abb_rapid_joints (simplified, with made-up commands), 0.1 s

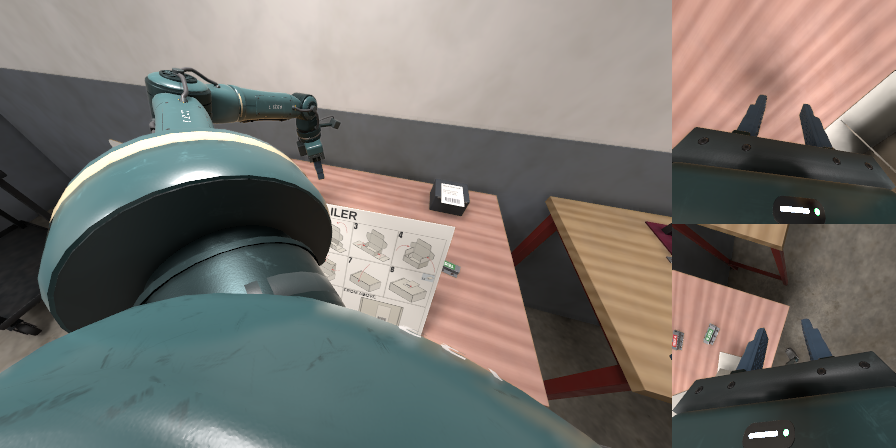R joints 112 35 -104 117 -93 85 102, 437 -127 322, 31 -12 -94, -34 -94 1, 48. L joints 24 92 -43 74 -77 65 -38, 361 637 176, 14 -5 -99, -30 -95 0, 48. Torso joints 490. Base. Head 58 48. Camera 71 67 616, 35 57 -74, 85 -53 0
T_ROB_R: MoveAbsJ [112.1,34.9,-104.1,117.4,-93.4,84.7,101.5], v10, fine, tool0;
T_ROB_R: g_MoveTo 47.9;
T_ROB_L: MoveAbsJ [24.3,92.3,-43.2,74.4,-76.8,65.4,-37.8], v10, fine, tool0;
T_ROB_L: g_MoveTo 47.7;
Set_torso [490.1];
Set_base [0.0,0.0,0.0];
Set_head [58.0,48.1];

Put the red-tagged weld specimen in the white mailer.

T_ROB_R: MoveAbsJ [112.1,34.9,-104.1,117.3,-93.4,84.7,101.4], v10, fine, tool0;
T_ROB_L: MoveAbsJ [30.9,81.3,-37.3,72.2,-89.4,74.9,-40.0], v500, fine, tool0;
Set_base [0.0,0.1,0.0];
